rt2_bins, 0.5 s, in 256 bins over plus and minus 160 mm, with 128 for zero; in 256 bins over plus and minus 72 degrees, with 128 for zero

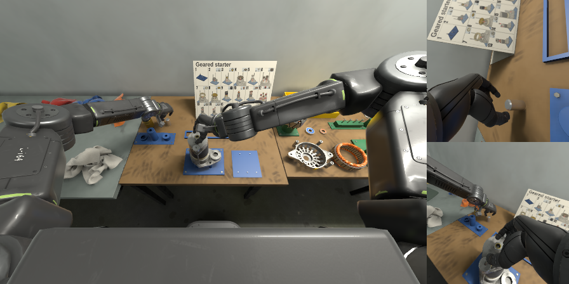R 410 59 241, -12 48 -87, 97 23 0, 20, tips 12 17 104, 13 62 105, 5 37 62, -8 33 56, -18 33 50. L 665 252 67, 23 29 -93, -79 62 0, 21, tips 13 -16 104, 13 -63 106, 5 -37 63, -8 -34 56, -18 -33 50. Base. Head 0 56. Camera 126 1 630, 56 0 -83, 0 -100 0

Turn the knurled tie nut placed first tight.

0 153 127 127 127 129 164 190 128 128 128 128 128 128 128 128 128 128 128 128 128 128 128 128 128 128 128 128 128 190 128 128 128 128 128 128 128 128 128 128 128 128 128 128 128 128 128 128 128 128
